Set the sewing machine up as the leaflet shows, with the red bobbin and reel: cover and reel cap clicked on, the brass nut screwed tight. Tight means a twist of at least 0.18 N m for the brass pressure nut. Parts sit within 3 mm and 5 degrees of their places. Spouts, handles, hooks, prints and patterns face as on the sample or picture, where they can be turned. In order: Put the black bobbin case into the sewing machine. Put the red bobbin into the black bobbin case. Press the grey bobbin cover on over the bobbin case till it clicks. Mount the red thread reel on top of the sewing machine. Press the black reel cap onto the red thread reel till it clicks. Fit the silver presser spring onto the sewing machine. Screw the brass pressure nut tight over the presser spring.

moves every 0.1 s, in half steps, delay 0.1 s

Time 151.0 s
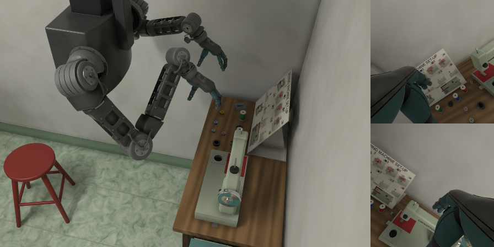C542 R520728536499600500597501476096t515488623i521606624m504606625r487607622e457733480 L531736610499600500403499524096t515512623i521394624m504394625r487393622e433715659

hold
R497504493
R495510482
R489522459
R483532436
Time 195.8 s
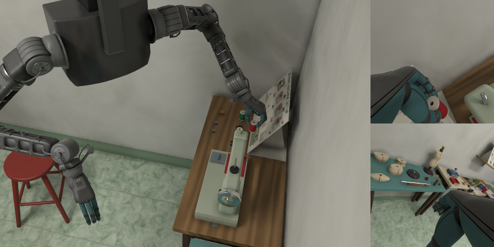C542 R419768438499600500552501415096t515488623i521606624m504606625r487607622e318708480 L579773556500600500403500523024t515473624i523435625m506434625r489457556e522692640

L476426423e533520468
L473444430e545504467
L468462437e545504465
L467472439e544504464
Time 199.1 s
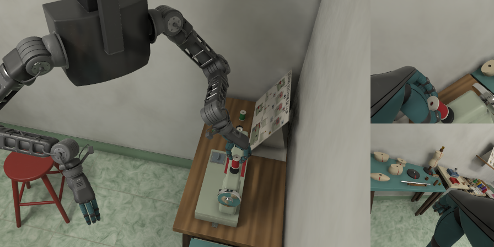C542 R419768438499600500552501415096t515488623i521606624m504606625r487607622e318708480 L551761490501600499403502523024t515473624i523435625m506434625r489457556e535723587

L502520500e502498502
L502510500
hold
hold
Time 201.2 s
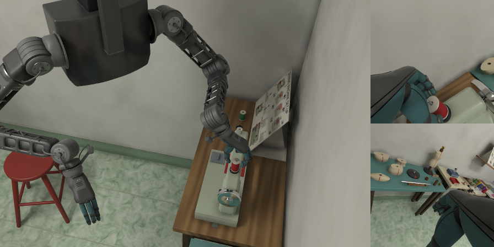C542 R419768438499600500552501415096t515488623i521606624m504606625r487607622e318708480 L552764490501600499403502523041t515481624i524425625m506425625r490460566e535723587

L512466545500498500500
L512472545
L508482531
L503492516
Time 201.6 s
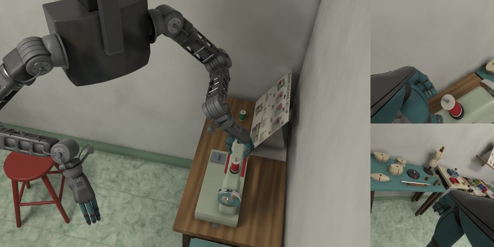C542 R419768438499600500552501415096t515488623i521606624m504606625r487607622e318708480 L553758497502600498403502522041t515481624i524425625m506425625r490460566e537719594

hold
hold
hold
Lt500501500i500499500m500501500
Lt500507502i499491502m500509496
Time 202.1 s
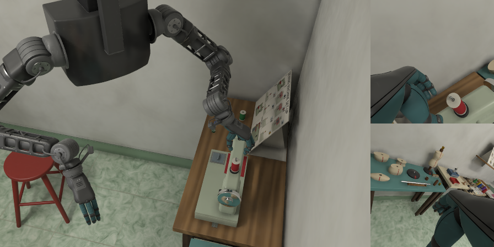C542 R419768438499600500552501415096t515488623i521606624m504606625r487607622e318708480 L554757499501600499403502522041t515481624i524425625m506425625r490460566e538718596

Lt500518501i496480501m499524479
Lt500525499i495475499m500529460
Lt500523497i494480496m501519462
Li495490497m501505477
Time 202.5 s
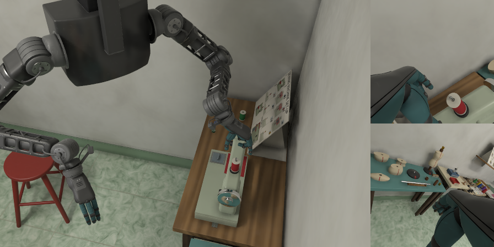C542 R419768438499600500552501415096t515488623i521606624m504606625r487607622e318708480 L554757499501600499403502522061t515503625i519400626m505454593r490460566e538718596

Lm500502491
Lm500501494
Lm500500496
hold
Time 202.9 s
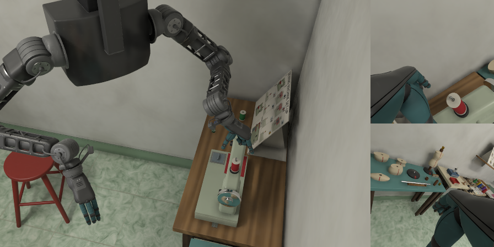C542 R419768438499600500552501415096t515488623i521606624m504606625r487607622e318708480 L554757499501600499403502522070t515512623i515398625m506457576r490460566e538718596

hold
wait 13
L504502513t500484502i500511501
L507504529t500483502i500512501
L512508557t500486501i500512500
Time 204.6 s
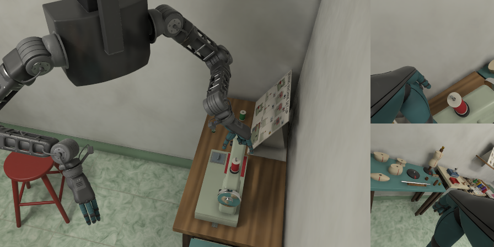C542 R419768438499600500552501415096t515488623i521606624m504606625r487607622e318708480 L554757501501600499403502522059t515504624i515404626m506456575r490460566e538717597

L516510578500498500500t500490500i500510500
L522516598t500489500i500511500e515420593
L525518603500496500500t500488500i500511500e519400592
L524520597t500490500i500511500e524386575
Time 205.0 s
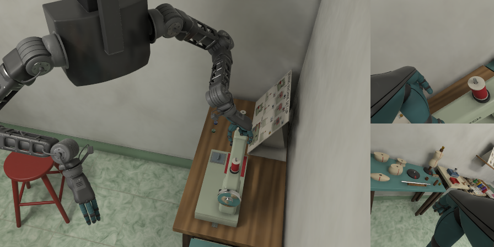C542 R419768438499600500552501415096t515488623i521606624m504606625r487607622e318708480 L558760517502600499402502521036t515488625i515418626m506456575r490460566e540707611

L519522584t500491500i500512500e518396554
L516528578t500491500i500506500e486438555
L518536586502498502500t500497500i500505500e438490572
L521546602502496502500t500499499e409512582
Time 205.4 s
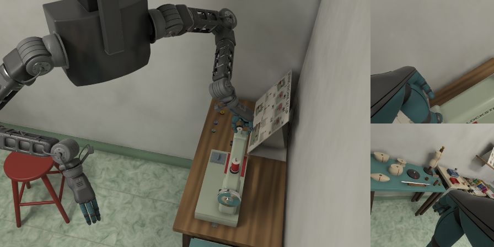C542 R419768438499600500552501415096t515488623i521606624m504606625r487607622e318708480 L562764533501600498402502520019t515477625i515430626m506456575r490460566e542688625

L526552607502494500500t500496499i500508499m500500499r500500499e390526579
L527554603t500497500i500501500r501500500e380536565
L522554589500496500500r501500500e382544546
L518552578500496500500r500500501e397542527
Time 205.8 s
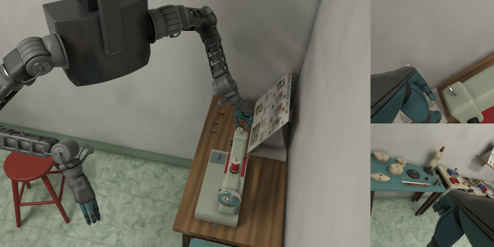C542 R419768438499600500552501415096t515488623i521606624m504606625r487607622e318708480 L567774554501600499402501518014t515474624i516434626m506456574r490460566e521693640

L516550566r499500500e413542512
L515550562500496500500m500500501e424536506
L515558570500496500500e444520504
L519564582500496500500e465504506
